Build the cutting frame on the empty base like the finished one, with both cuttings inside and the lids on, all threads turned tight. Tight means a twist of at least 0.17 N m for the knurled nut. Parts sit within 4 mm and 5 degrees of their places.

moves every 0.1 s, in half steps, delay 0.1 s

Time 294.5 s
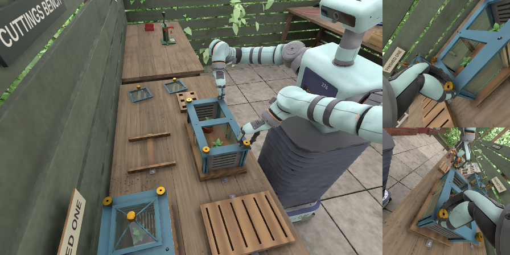C544 R533630439501600501480501402018t513524605i520554606m505554605e563618521 L549630365500600499600500497018t513475604i520445605m506445606e613566306

R503498499499520502500t500499500i500501500m500501500 L499496497502520501500t500501500i500499500m500499500
R502498501499462502500t500499500i500502500m500502500 L500498500503460499500t500501500i500499500
R502498501500412500500t500498500i500502500m500502500 L501498503501410498500t499502500i500498500m500498500
R502498501500390500500t500498500i500502500m500503500e469472460 L499496502500390500500t500502500i500497500m500498500
R500498500499386502500t500496500i499504500m500504500 L499496502499386502500t500503500i499497500m500497500
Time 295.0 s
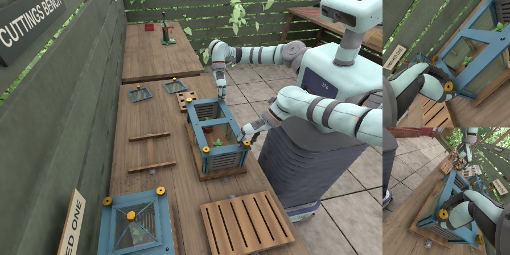C544 R533631439501600501524500403023t513521605i521557606m505556605e560615517 L548630365501600500592499540023t513478605i520442606m506442606e606564312

R501496498499386502500t500497500 L502498501499384502500
R503496499500386500500t500499500i500503499m500501500 L503496499500384500500i500499500
R503496497500388500500i500501499 L503496499498386499500
R503494497499388502500i500500499 L503498499498386499500
R503494499499388502500i500499500 L503498499500388500500m500501500
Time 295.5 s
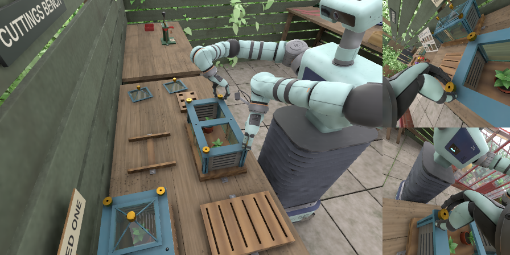C544 R532631439501600500599499487028t512519605i520560605m505559605e551595500 L548630365500600500495500600027t513480605i520440606m506440606e590561332

R503496497499388502500 L503498499500388500500
R503496497499388502500 L503498499500388500500
R503498499501386503500 L503498499500390500500
R504498500501386503500 L504498500500390500500
R504496500500388500500 L502498501500390500500
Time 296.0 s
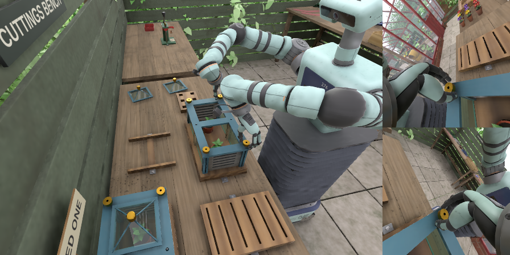C544 R532631439500600500567500574027t512519605i520559606m505559605e552572482 L548630365500600500415500552027t513480605i520440606m506441606e584570335

R504496500500388500500e515458485 L502498501500390500500
R504498500502388501500 L503498499500390500500
R504498500502388501500 L503498497500388500500e520574439
R504496502500388500500 L503498497500388500500
R504496502498390499500 L504498500500390500500
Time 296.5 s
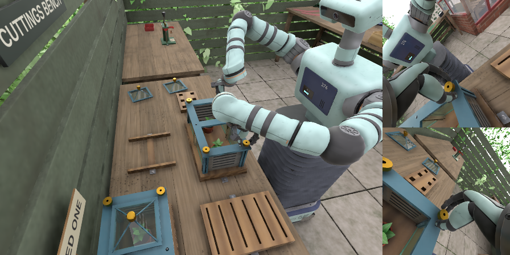C544 R533630439500600500455500589027t512519605i520559606m505559605e557561484 L548630365500600500419500441027t513480605i520440606m506441606e589589320

R504498502498390499500 L504498502500388500500
R503498503500390500500 L503498503499386502500
R501496503500390500500e516514590 L503498503499388502500
R501496503498388499500 L504498502501388503500m500500499
R501498503498388499500t500504500i500496500m500498501 L501498503501388503500t500497500i500504500m500504499
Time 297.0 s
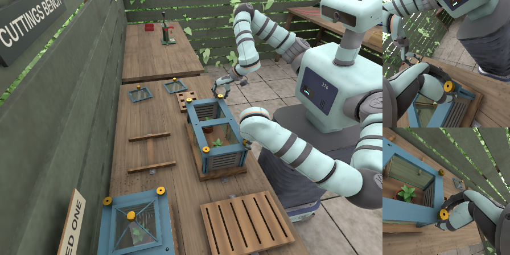C544 R533630439500600501401500513027t512519605i520559606m505559605e562562506 L548630364500600499504499400027t513480605i520440606m506440606e605606304

R503498503498390499500t500506500i500494500m500496501 L503496503502388501500t500495500i500506500m500501500e549526471
R500498504498398499500t500506500i500494500m500495500 L503496503502396501500t500495500i500506500
R498498504497438501500t500501499i500499499m500499499 L501496503502436501500t499495500i500505500m500499500
R497496501497480501500t500505499i500498499m500498499 L502496501502478501500t500498499i500502499m500502499
Rt501509497i499495498m500497498 Lt501494498i499503499m500505499
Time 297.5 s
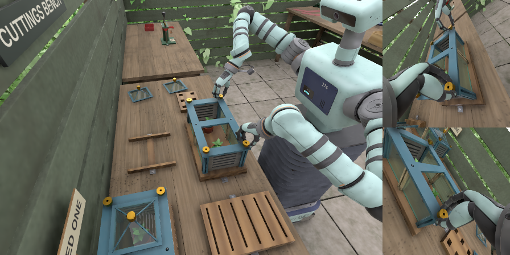C544 R533630439499600500417500445020t513524605i520556605m505556605e569568523 L548630365500600500569500427019t513476605i520446606m506443605e614609299

Rt500507498i499496499m500498499
Ri499495499m500497499 Lt501494498i499504498
Li500505499
R504498502500526500500 L502498501498526499500i500504499
R504498502501572498500 L502498501498572499500
R503498499501602498500e465466419 L503498499500602500500
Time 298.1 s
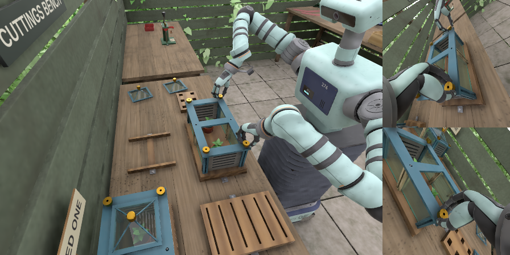C544 R533631439500600500409500459018t512524604i520555605m505555605e566566518 L548630365500600499556499417018t514475604i520446605m506444605e611608300

R502498496500610500500t502508498 L501498498500610500500t499493499i499505499m499503499
R501496498501612503500t502509498m500497499 L500498500500612500500t499492498m499504498
R502496501502614501500t503510498i499495499 L499496502500612500500t499491498
R502498501500614500500 L501496503499612502500
R502498501500612500500m500496499 L501498503499612502500
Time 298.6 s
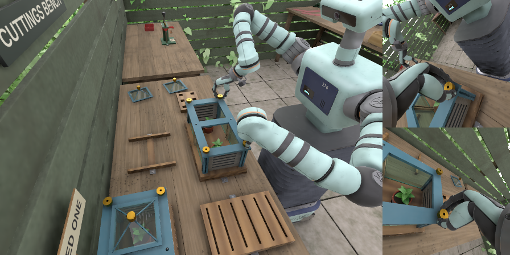C544 R533631439500600500419501559018t512524604i520555605m505555605e559560492 L548630365501600500456500410017t514475604i520446606m505445605e595598312

R504498502502612501500 L501496503499612502500i499505498
R504498502500614500500 L501496503499612502500
R502498501500612500500 L503498503499612502500
R501498503500612500500e480544476 L503496503497612501500
R501498503500610500500 L503496503497612501500
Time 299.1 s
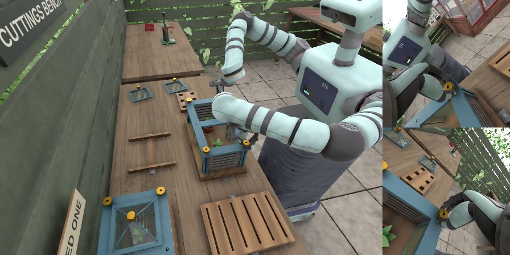C544 R533631439500600500525500597018t512524604i520555606m505555605e554567480 L548630365500600501400500506017t514475604i520447605m505445605e584577330

R501498503498610499500 L504496502499614502500
R504498502498610499500e485548524 L504496500499614502500
R504498502500610500500 L504496502497614501500
R503498503500610500500 L504496502497614501500e514468502
R503500503500610500500 L504496500500612500500
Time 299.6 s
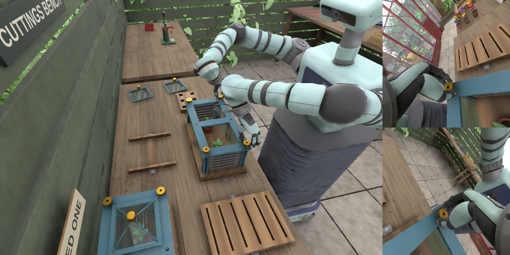C544 R533631439500600500594500535018t512524604i520555606m505555605e550582490 L548630365500600500449500586017t514475604i520447605m505445605e586563337

R502500501500610500500 L504496500500610500500
R502498501499612502500 L504496500500610500500
R504498502499612502500 L503496499500610500500
R504498502499612502500 L503496497500610500500
R503498499499612502500 L503498497502610501500
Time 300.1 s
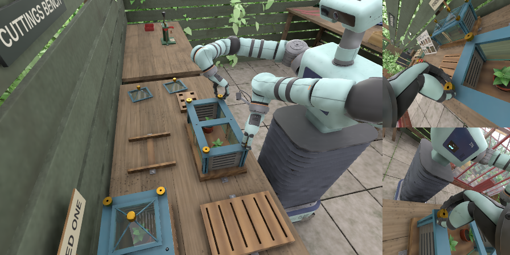C544 R533631439500600501576500435018t512525604i520555606m505555605e555602512 L548630365500600499552500586017t514475604i520447605m505445605e597558325

R503498499499612502500 L503498497503610499500t498492498m501503499
R503498499497612501500e538536558 L503498497501610498500
R503498499499612502500 L502498496502610501500
R503498499498588504500t501504499i500497499m500498499 L500496496502588501500t499496499i500502500m500502500
R503498499497546503500t499500500i500499500m500500501 L500496496502546501500t501500500i500499500m499500500
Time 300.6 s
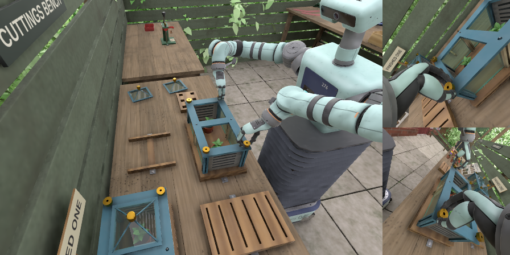C544 R533631439501600501480501402018t512525604i520555606m505555605e564608526 L549630365500600499600500498017t513475604i520447605m506444605e614565306

R502498501499490502500t500499500i500501500m500501500 L499498497503490499500t501501500m499499500
R502498501502432501500t500499500i500502500m500502500 L500498500503432499500t500502500i500499500m500499500
R500498500500398500500t500498500i500502500m500502500 L499498502500398500500t500502500i500498500m500498500
R500498500500388500500t500497500i500503500m500503500 L499496502499386502500t500503500i500498500m500498500
R503496499499386502500t500497500m500503500 L500496500499384502500i499498500
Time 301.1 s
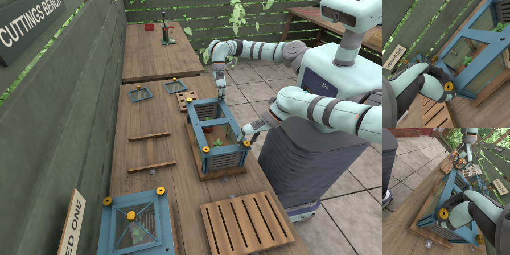C544 R533631439501600501524500403023t512522605i520558606m505558606e559606519 L548631365501600500592499540023t514478605i520444605m505442605e604561315

R503496499499386502500 L503496499500386500500i500499500m500500499
R503496497499386502500m500500499 L504498500500386500500
R503496497500388500500t501499500m500499500 L503498499498384499500i500499500m500501500
R503496497501388503500i500499500 L502496501498386499500
R503496497501388503500 L502498501500388500500
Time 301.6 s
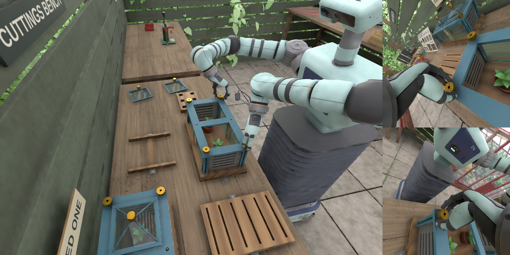C544 R533631439501600499597499476027t512520605i520560606m505559605e551590498 L548630365500600500506500600025t514480604i520442605m505442605e589561334

R503496499501388503500 L503498499499388502500t499500500m500499500
R503496499501386503500 L503498499500388500500i500499500
R503496499501386503500 L503498499500390500500t499501500
R504496500501386503500 L503498499500390500500
R504496502501386503500 L503498499500390500500e494566463
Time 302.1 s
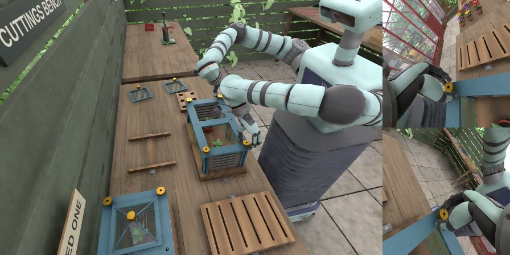C544 R532631439500600499568500574027t513520605i520559606m505559605e553570481 L548630365500600500415500552027t513480604i520441605m505441605e584571335

R502498501501386503500 L503498499500390500500
R504498500502386501500e513470506 L503498499500388500500
R504496500500388500500 L504500500500388500500
R502496501500390500500 L504500500500388500500
R504496502500390500500 L503498499499388502500
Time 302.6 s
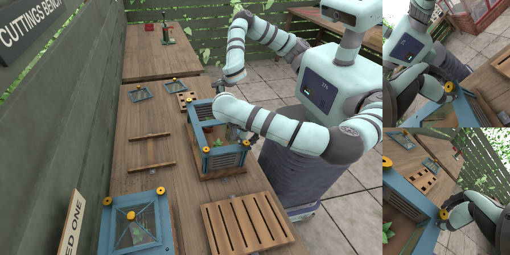C544 R533631439500600500465500594027t513520605i520559606m505559605e558560485 L548631365500600500413500450027t513481604i520441605m505441605e590593318

R504496502500388500500 L503496499499388502500
R503498503500388500500 L504496502500388500500
R502498505498390499500 L503498503502388501500
R502498505498390499500 L501498503501388503500
R501498503498390499500t500505500i500493500m500494500 L503496503499388502500t500495500i500505500m500499500
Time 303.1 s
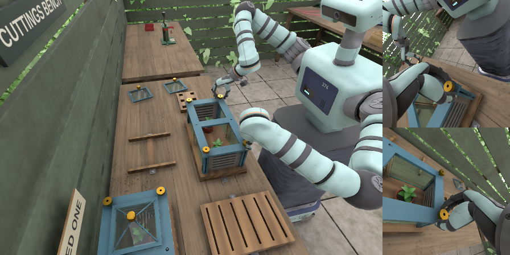C544 R533631439500600500401500513027t513520605i520559606m505559605e564560508 L548631364500600500503500400027t513481604i520441605m505441605e606609303

R501498503498390499500 L503496503500388500500
R498496504497414501500t500505500m500494500 L503496503502412501500t500495500i500500499
R498496504497462501500t500501499m500499499 L501496503502460501500t500496500i500498500
R497498501498492499500t500505498i499496498m500497498 L502498501502490501500t500498499i500503499m500501500
Rt500510498i499494498m500496498 Lt500495498i499506499m500503499
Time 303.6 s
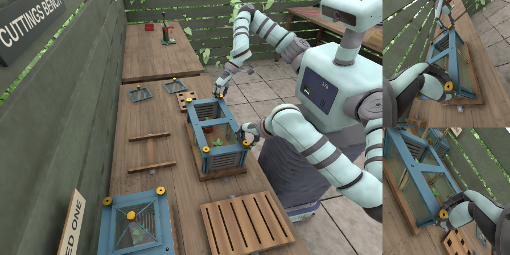C544 R533631439499600500416499445020t514522605i521554606m505555606e569566522 L548630365500600500568500427022t513475605i520442605m505440605e613611299

Rt499510497 Lt500497499m500502500
Rt499510498m500496499 Lt500498500i499503500
R504496502501526498500t499506499i499496499m500497499 L502498501498526499500
R504498502501572498500 L502498501498572499500t500497499i500503500
R501498498500602500500 L501498498500602500500t500496499i500504499m500501500
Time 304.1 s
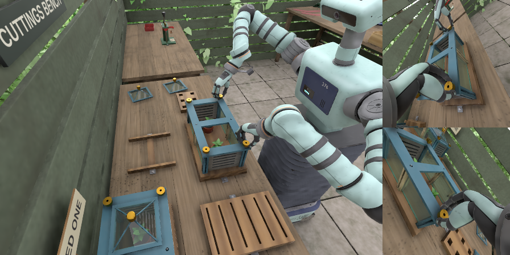C544 R533631439501600500409501459018t512523604i520553606m506555606e567564518 L549630365500600499556499417019t513475604i520444606m505442605e611610301

R501498498500612500500t501507498m499495498 L499498497502610501500t500495499i500505499
R501498498502614501500t502508498 L500498500500612500500m500502500
R502498501502614501500t502509498i499496499 L501498503500614500500t500494498m500502499
R504496502502612501500 L501498503500612500500t500493498i499505499m500503499
R504496502500612500500 L500496504497612501500
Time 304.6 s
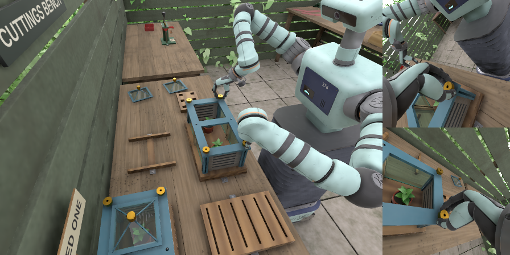C544 R533631439500600500420501559017t512523604i520552605m505554605e559559492 L548631364500600501455501411018t514474604i520445606m505442605e595599312

R502498501500612500500 L502496505497612501500t499493498i499506498
R502498501502612501500 L503496503498612499500
R504496502500612500500 L503496503497612501500
R504498502500610500500 L503496503499612502500
R501498503500610500500 L504496502497612501500
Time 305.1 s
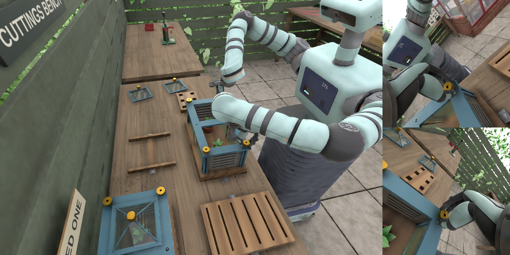C544 R533631439500600500525500597017t512524604i520552606m505555605e555566479 L548631365500600501400500507017t513474604i520446605m505443605e584578330

R502498501500610500500 L504496502497612501500
R502498501500610500500e482562531 L504496502497614501500
R502498501500610500500 L504496500497614501500
R504498502500610500500 L504496500499614502500e516468498
R504498502500610500500 L504496500500612500500
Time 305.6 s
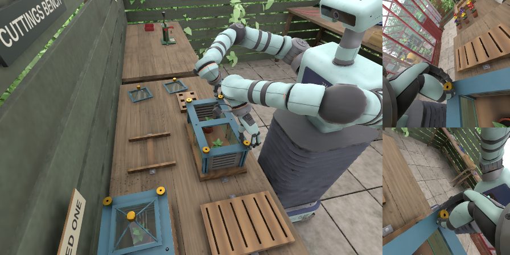C544 R532631439500600500594500535017t512524604i520552606m505555605e550583490 L548631365500600500449500586017t513474604i520446605m505443605e587563337

R502498501500612500500 L504496500500610500500
R504498502500612500500 L504496500500610500500
R504498502500612500500 L505496498500610500500
R503498499500612500500 L503496497500610500500
R503498499499612502500 L503496497502610501500
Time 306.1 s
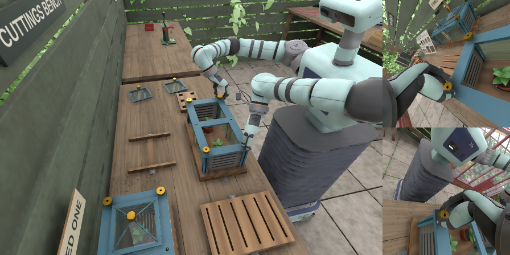C544 R533631439500600500575500434017t512524604i520552606m505555605e555603512 L548631366501600500552500586017t513474604i520446605m505443605e597558325

R503498499499612502500e538548562 L504498495502610501500
R503498499500612500500 L502498494502610501500
R503498499500610500500 L502498496502610501500
R503498499499588502500t501504499i500497499m500496499 L500496496502588501500t500496499i500502500m500501500
R503498499499546502500t500499500i500499500m500499500 L500496496502546501500t500501500i500501500m500500501
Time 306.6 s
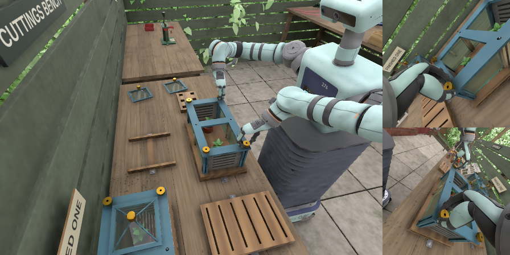C544 R533631439501600500481500402017t512525604i520553606m505556606e564610525 L549631366500600499600500498018t514474604i520446605m505443605e614565306

R502498501499490502500i500501500m500501500 L499498497502490501500i500499500m500499500
R499498502501432503500t500498500i499502500m500502500 L499498497501432498500t499502500m500498500
R499500502502398501500t500498500i499502500m500502500 L500498500501396498500t499502500i500498500m500497500
R500500500500388500500t500497500i500502500m500503500 L499496502499386502500m500499500
R503496499499386502500t500497500i500502500 L499496502499386502500m500501500
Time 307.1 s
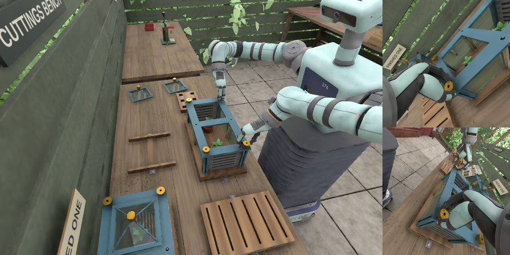C544 R533631439501600501524500403023t512522604i520557606m505558606e559607519 L549631365501600500592499540023t514477604i521443606m505440605e604561315

R503496497499386502500i500502499m500501500 L502498501500386500500
R503496497499386502500 L503498499500386500500
R503496497501388503500i500502500 L503496499498386499500
R503496497501388503500i500501500 L502496501498386499500
R503496499501386503500 L502498501499386502500
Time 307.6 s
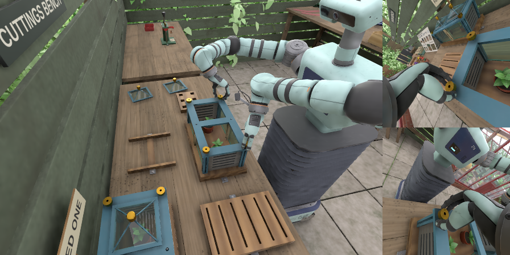C544 R533631439500600500597500476027t512520604i520559606m505560606e551591498 L548631365500600501507499600024t513478604i521443606m505442605e589561334

R503496499501386503500m500499499 L503498499500388500500
R503496497501386503500 L503498497500390500500
R503496497501386503500 L503498499500390500500
R504496500502388501500 L503498499500390500500e487556479
R504496502502388501500 L503498499500390500500t500501500i499499500
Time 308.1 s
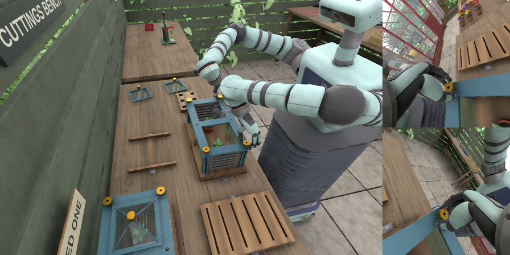C544 R532631439500600499567500574027t512520604i520559605m505559605e553570481 L548631365500600500415500553023t513478604i521443606m505442605e584571335

R503498499499386502500 L503498499500388500500t500502500
R504498500500386500500 L503498499500388500500m500499500
R504496502502388501500e512474523 L504500500500390500500i500499500
R504496502499388502500 L504498500500388500500e538590433
R504498502500388500500 L504498500500388500500
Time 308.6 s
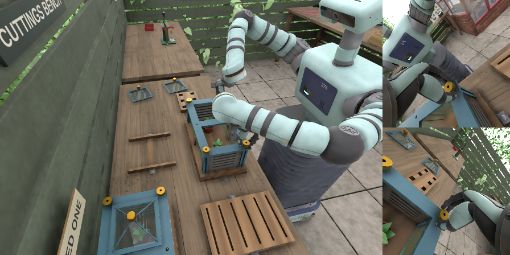C544 R533631439500600500465500594027t512520604i520559605m505559605e557560485 L548630365500600500413500451026t513480604i520441606m505441605e590592318

R504498502500390500500 L503500499500388500500
R501496503500390500500 L502496501499386502500t500501500
R503498503500390500500 L503496503499386502500
R503496503498390499500 L503496503502388501500e560550463
R500496504498390499500t500505500i500495500m500496500 L503498503502388501500t500496500i500506500m500505500
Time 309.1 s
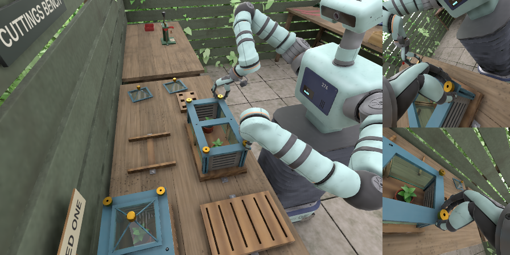C544 R533631438500600501400500503027t512520604i520559605m505559605e563561508 L548631365500600500514500401027t513480604i520441606m505441605e606609304

R500498504498390499500 L503498503500388500500
R500498504498414499500i500495500m500496500 L501498503502414501500i500506500m500499500
R498498504498460499500i500495500m501500500 L501496503502460501500i500501500
R497498501498492499500t500503499i500498499m500499499 Lt500497499i499503499m500502499
Rt500507498i499497499m500497499 Lt500494498i499505498m500506498
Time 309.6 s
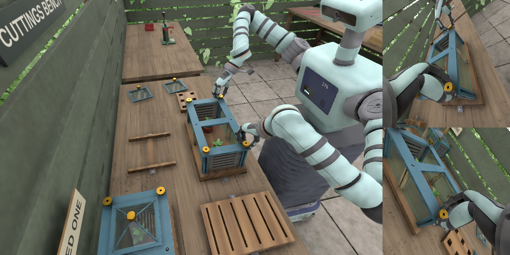C544 R533631439500600500417500445020t513523605i520554606m505556605e569566522 L548630365500600500568500427021t513477604i520446606m505441605e613612300

Rt500508498 L503498499500500500500t500497499i499504499m500505499
Rt500506498 Li500503499m500502500
Rt500505499 Lt500497500
R502498501500526500500i500496499 L503498499500526500500t500496499i499504499m500503499
R503498499501570498500 L501498498500570500500t500495499i499504499
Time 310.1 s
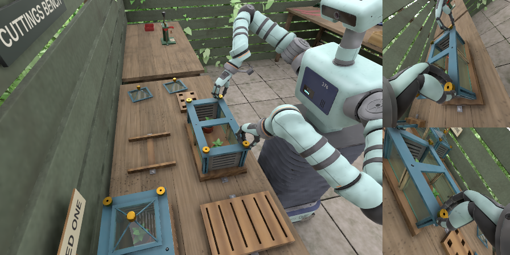C544 R533631439500600500415500448019t513524604i520555605m505556605e568566521 L549631365500600500566500425018t513476604i520446605m505444605e613612300

R503498499501602498500 L501498498500602500500t500494499i499505499
R501498498502612501500t500506499m500496499 L501498498500612500500m500504499
R501498498501612503500t501507498 L500498500500614500500t499493498i499506498
R502498501500612500500t501509498 L501498503500614500500
R502498501500612500500i499497499m500496499 L500496504500612500500
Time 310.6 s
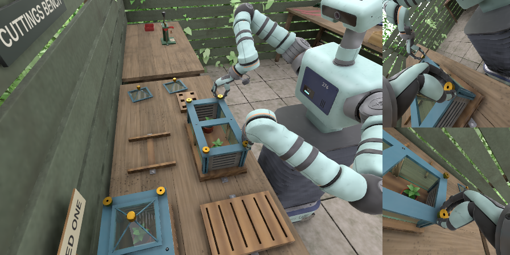C544 R533631439500600499409500541018t512524604i520554605m505555605e560560497 L548631364500600500475500403017t514476604i520447605m505445605e599603309

R502498501502612501500t502509498i499496499m500495498 L500496504500612500500
R502498501503612499500 L501496503498612499500
R502498501500612500500 L503496503497612501500
R502498501500610500500 L502496505499612502500
R504498502500610500500 L502496505498612499500
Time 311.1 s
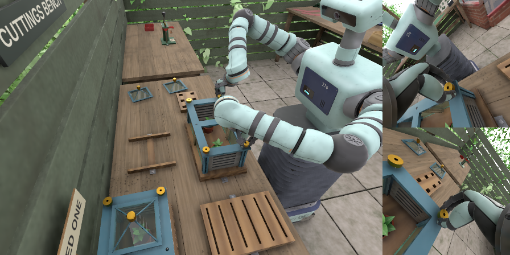C544 R533631438500600500504500600018t512524604i520554605m506555605e555564480 L548631365500600501401500485017t513476604i520447605m505445605e585582326

R503498503500610500500 L503496503497612501500
R501498503500610500500 L504496502499612502500
R501498503499610502500 L504496502497614501500t500492498i500504499
R502498501499610502500e481574549 L504496502497614501500e507458518
R503498503500610500500 L504496502498612499500
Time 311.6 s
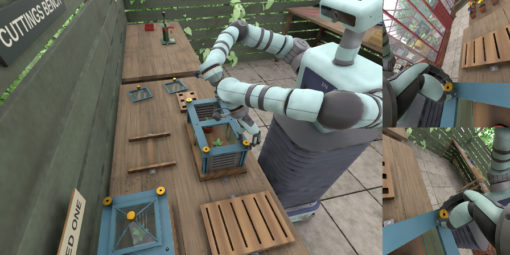C544 R532631439500600500589500545018t512524604i520554605m506555605e551578486 L548631365500600500440500580017t513476604i520447605m505445605e585566337

R503500503500610500500 L504496500500610500500
R502500501500612500500 L504496500500610500500
R504498500500612500500 L504496500500610500500
R504498502499610502500 L504496500500610500500e538498442
R502500501499612502500 L503498497500610500500
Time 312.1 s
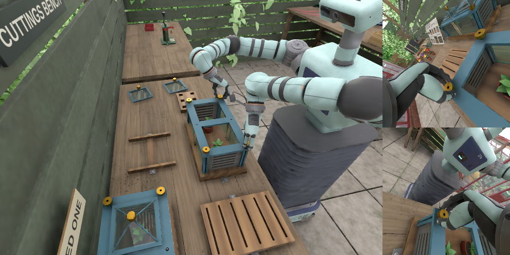C544 R533631439500600501582500443018t512524604i520554605m506555605e553600507 L548631366500600500542500591017t513476604i521447605m505445605e594559328

R503500499499612502500e536562568 L503498497502610501500
R503498499499612502500 L503498497503610499500
R503498499497612501500 L502498496501610498500
R503498497497610501500 L502498496502610501500
R503498497499588502500t501504499i500498499m500497499 L502496496502586501500t499496499i499502499m500502499
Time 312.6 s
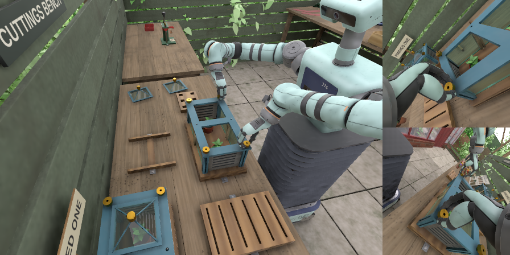C544 R533631439501600501499501400018t512525604i520554605m506556605e563611524 L549631366501600499599499517017t514476604i521447605m505445605e612565307

R503498497499546502500t499500500i500499500m500499500 L501496494502546501500t499500500i499500500m500501500
R502498501499490502500t500499500i500501500m500501500 L499498497503490499500t500501500i500499500m500499500
R501498503500432500500t500498500i500502500m500502500 L498498499503430499500t500502500i500499500m500498500e460482533
R501500503500398500500t500498500i500502500m500502500 L500498500500396500500t500502500i500498500m500498500
R500498500499388502500t500497500i500502500m500503500e462480447 L499496502500386500500t500502500i500498500m500498500
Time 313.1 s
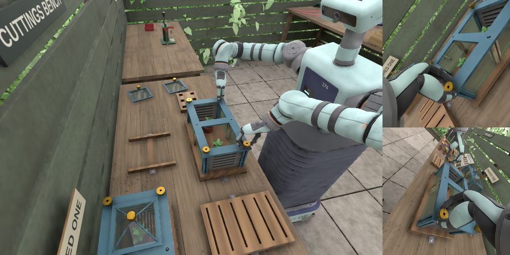C544 R533631439500600501503501400022t512523604i521556605m506557605e562610522 L549631365501600500598499520021t514478604i520445605m505443605e608563311

R501496498499386502500t500498500i499502500m500501500 L500496500500384500500
R502496496500386500500 L503498499499386502500
R503496497500388500500t500499500 L503496499499386502500i500498500
R503496497499388502500 L503496499500384500500
R503494497501388503500 L502498501498386499500t499501500i500498500
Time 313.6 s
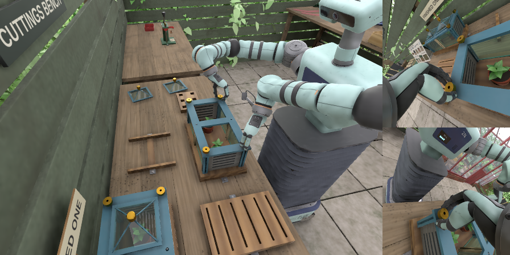C544 R532632439501600500590499456026t512520604i520559606m506559605e552596502 L548631365500600501529499596025t514480604i520443605m505442605e591560331

R503496497501388503500t501499500 L502498501498388499500
R503496497499386502500 L503498499500388500500m500499500
R503496497499386502500 L503498499500388500500
R504496500501386503500 L503498499500388500500
R504496500501386503500 L503498499500390500500
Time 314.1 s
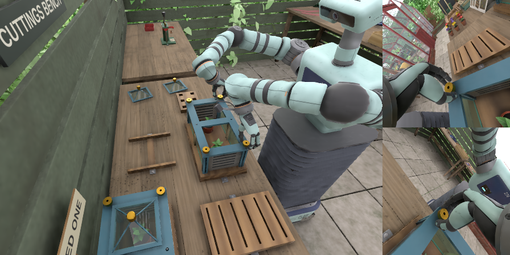C544 R532631439500600499582500558027t513519604i520559606m506559605e552574483 L548631365500600500428500569027t513480604i521441605m505441605e584568337

R504496500501386503500 L503498499500390500500e497564462
R504498500500388500500 L504498500499390502500
R504498502500388500500 L503498497499390502500
R504498502500388500500e513474525 L503500499500388500500
R504496502500390500500 L503500499500388500500
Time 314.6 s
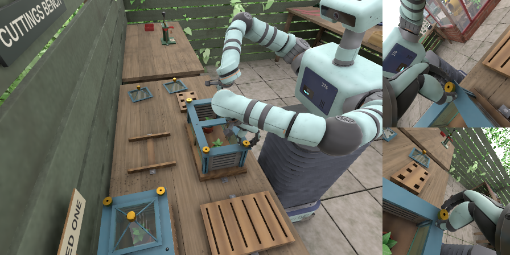C544 R533631439500600500476500597027t513519604i520559606m506559605e557562483 L548631365500600500408500460027t513480604i521441605m505441605e587589322

R502496501500390500500 L503498499500388500500
R502496501500388500500 L504496502500388500500
R503498503500388500500 L504498502500388500500e559572449
R503496503497390501500 L503498503501386503500
R503498503498390499500 L503496503501388503500
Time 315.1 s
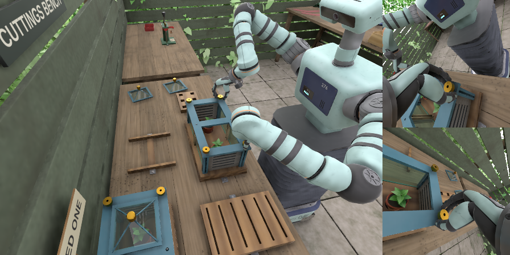C544 R533631439500600501406500534027t513519604i520559606m506559605e562559503 L548631364500600499482499402027t513480604i521441605m505440605e603608306

R500498504500390500500t500505500i500494500m500495500 L503496503500388500500t500496500i499505500m500505500
R500498504498390499500 L503498503500388500500e542526479
R498498504498416499500t500505500i500494500m500495500 L501498503502414501500i500501500m500499500
R498496504497462501500t499500500i500498500m500499500 L502496501502458501500t500499501m500497500
Rt500504499i500498499m500498499 Lt500498499i500503499m500502499
